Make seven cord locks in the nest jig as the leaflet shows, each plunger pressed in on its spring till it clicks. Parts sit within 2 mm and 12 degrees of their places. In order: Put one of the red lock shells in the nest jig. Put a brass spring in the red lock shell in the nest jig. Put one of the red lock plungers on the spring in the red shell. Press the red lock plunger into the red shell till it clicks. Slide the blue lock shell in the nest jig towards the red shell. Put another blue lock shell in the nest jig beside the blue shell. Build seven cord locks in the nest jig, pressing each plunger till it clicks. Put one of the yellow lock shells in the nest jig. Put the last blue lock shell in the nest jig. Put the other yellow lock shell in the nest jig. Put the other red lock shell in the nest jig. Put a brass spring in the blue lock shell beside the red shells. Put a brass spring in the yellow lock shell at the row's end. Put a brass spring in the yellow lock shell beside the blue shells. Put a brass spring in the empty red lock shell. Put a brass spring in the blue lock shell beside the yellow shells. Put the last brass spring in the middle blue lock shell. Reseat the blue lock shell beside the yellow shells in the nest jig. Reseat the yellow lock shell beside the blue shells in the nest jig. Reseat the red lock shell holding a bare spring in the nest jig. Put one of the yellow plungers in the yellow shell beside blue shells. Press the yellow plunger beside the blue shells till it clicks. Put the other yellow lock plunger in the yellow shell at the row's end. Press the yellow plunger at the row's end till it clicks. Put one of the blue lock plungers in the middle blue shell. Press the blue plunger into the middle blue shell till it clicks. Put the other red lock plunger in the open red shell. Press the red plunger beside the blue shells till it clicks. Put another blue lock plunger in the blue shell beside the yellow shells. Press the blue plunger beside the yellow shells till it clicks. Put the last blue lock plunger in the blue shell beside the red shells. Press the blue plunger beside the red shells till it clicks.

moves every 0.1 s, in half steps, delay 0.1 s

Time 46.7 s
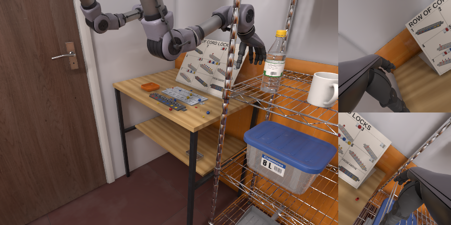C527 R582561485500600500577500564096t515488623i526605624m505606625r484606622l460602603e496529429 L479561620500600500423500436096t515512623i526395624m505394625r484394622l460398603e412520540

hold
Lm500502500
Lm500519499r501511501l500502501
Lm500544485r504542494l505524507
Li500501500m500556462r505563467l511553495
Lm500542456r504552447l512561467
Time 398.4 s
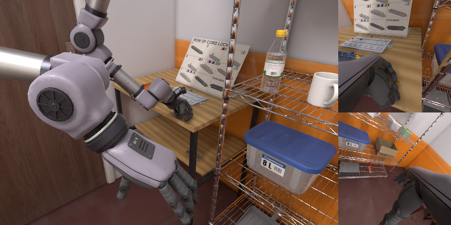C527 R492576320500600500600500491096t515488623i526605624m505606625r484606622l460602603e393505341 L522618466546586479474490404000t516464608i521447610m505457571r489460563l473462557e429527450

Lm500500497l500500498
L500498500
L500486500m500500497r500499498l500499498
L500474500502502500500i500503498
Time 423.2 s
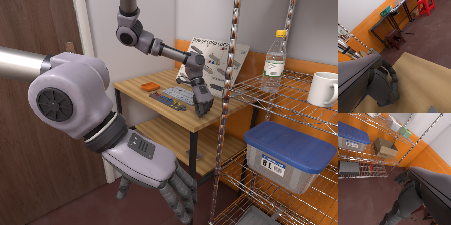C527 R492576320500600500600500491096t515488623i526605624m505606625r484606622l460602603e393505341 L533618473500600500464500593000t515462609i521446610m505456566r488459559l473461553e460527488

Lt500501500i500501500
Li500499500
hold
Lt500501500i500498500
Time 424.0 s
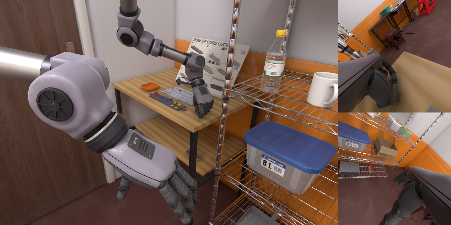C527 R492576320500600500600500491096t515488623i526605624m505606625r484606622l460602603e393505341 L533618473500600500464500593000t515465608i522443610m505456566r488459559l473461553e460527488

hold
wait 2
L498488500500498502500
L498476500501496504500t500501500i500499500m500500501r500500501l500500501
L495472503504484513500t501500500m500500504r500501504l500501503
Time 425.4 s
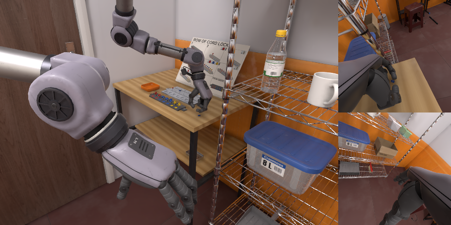C527 R492576320500600500600500491096t515488623i526605624m505606625r484606622l460602603e393505341 L527610474462592500424469557005t516468608i522439610m505457574r489460566l473462559e454527486

L492496500517438519500
L492496500517438517500
L492498499515438515500
L494498499516438511500
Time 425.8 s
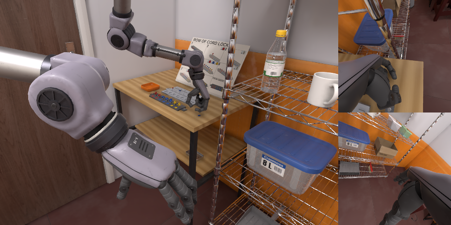C527 R492576320500600500600500491096t515488623i526605624m505606625r484606622l460602603e393505341 L525609474450586491414452516005t516468608i522439610m505457574r489460566l473462559e452529480

L496498501519438508500
L496498501520438504500
L496498499520436502500
L496498499519436497500
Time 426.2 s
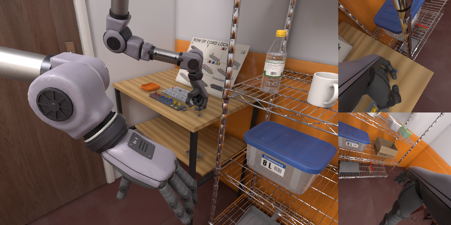C527 R492576320500600500600500491096t515488623i526605624m505606625r484606622l460602603e393505341 L524608474452585479420448472005t516468608i522439610m505457574r489460566l473462559e449531474

L498500500520438494500
L498500500518438491500
L498500500518440489500
L500500500519440483500
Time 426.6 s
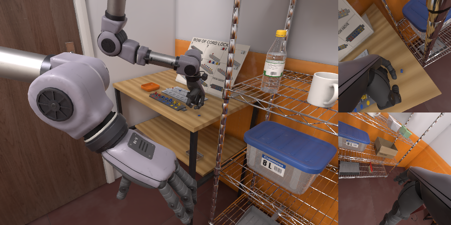C527 R492576320500600500600500491096t515488623i526605624m505606625r484606622l460602603e393505341 L524608474467590472440457433005t516468608i522439610m505457574r489460566l473462559e446533466

L500500498520440481500
L500502498519440477500
L500502498517442475500
L500504498516444470500
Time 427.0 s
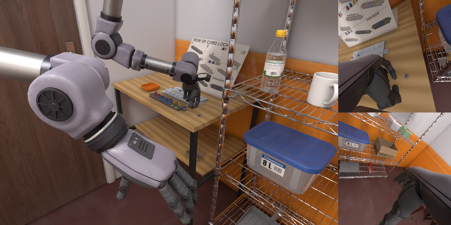C527 R492576320500600500600500491096t515488623i526605624m505606625r484606622l460602603e393505341 L525609474495597476475475406005t516468608i522439610m505457574r489460566l473462559e442533453

L501506496516446466500
L503508494517446465500
L503508493515448462500
L503510493512454459500
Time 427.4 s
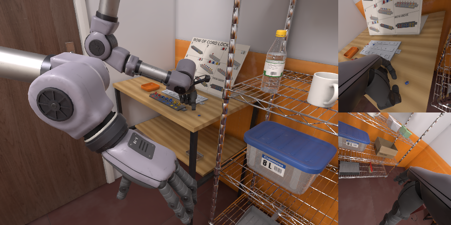C527 R492576320500600500600500491096t515488623i526605624m505606625r484606622l460602603e393505341 L527610473524597491509488401005t516468608i522439610m505457574r489460566l473462559e441533444

L501512494511462463500
L499514496508470471500
L502512498504480480500
L502510498502490488500
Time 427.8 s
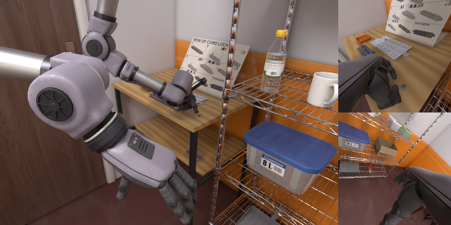C527 R492576320500600500600500491096t515488623i526605624m505606625r484606622l460602603e393505341 L528612473545589505530490405005t516468608i522439610m505457574r489460566l473462559e441533441

L500506500
hold
hold
hold
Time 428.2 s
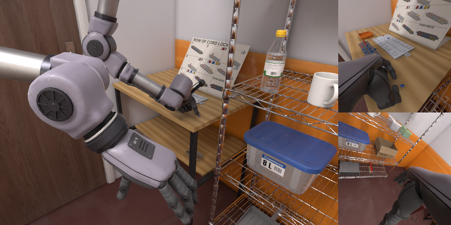C527 R492576320500600500600500491096t515488623i526605624m505606625r484606622l460602603e393505341 L528613473549587508534490406005t516468608i522439610m505457574r489460566l473462559e441533440

hold
L510508502500508500500
L519514506500516500500
L519516506500514500500
L509516504
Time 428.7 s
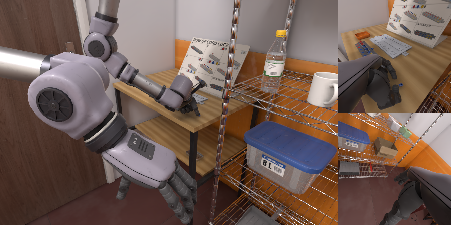C527 R492576320500600500600500491096t515488623i526605624m505606625r484606622l460602603e393505341 L530614473550587506528490405005t516468608i522439610m505457574r489460566l473462559e442534442

L502516500
L502512500
L502506500
L500504500
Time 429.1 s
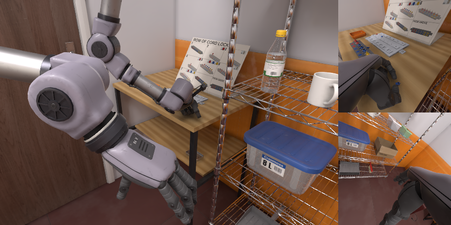C527 R492576320500600500600500491096t515488623i526605624m505606625r484606622l460602603e393505341 L531617474550587504526490404005t516468608i522439610m505457574r489460566l473462559e444534443

L498504500
hold
hold
Lt500498500i500502500
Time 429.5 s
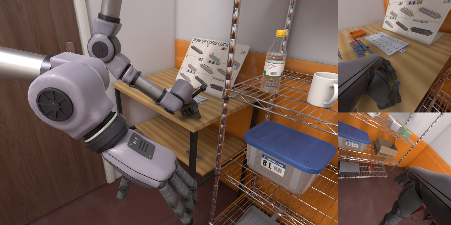C527 R492576320500600500600500491096t515488623i526605624m505606625r484606622l460602603e393505341 L531618474550587504526490404005t516468608i522439610m505457574r489460566l473462559e445535443

Lt499495500i499505500
hold
Li500505500
Lt500497500i499505500
Li499505500
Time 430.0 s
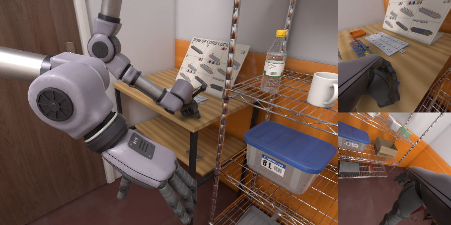C527 R492576320500600500600500491096t515488623i526605624m505606625r484606622l460602603e393505341 L531618474550587504526490404000t515463608i522444610m505457574r489460566l473462559e445535443

Lt500497500i499505499
Lt501499499i500502498
Lt501498498i500503497m500500497r500500497l500500498
hold
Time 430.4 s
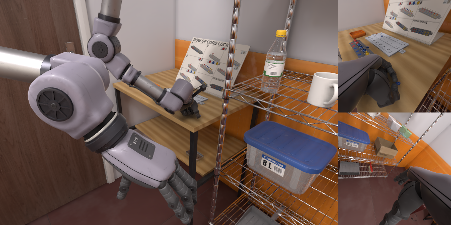C527 R492576320500600500600500491096t515488623i526605624m505606625r484606622l460602603e393505341 L531618474550587504526490404000t515463609i521447611m505457574r489460566l473462559e444534443

Lt500496498i499505498m500500497r500500497l500500497
Lm500500497r500500497
Lt500496499i500504499m500500497l500500498
L500498500m500500497r500499498l500499498
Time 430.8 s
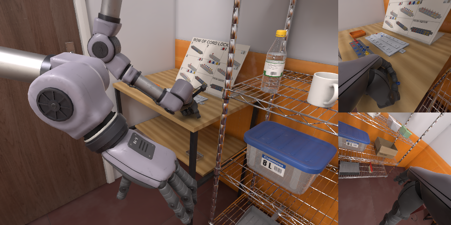C527 R492576320500600500600500491096t515488623i526605624m505606625r484606622l460602603e393505341 L531618474550587504526490404000t515464608i521447610m505457571r489460562l473462556e444534443

L500488500i500503498
L500476500502502500500
L495470505507508503500
L492472511513514507500
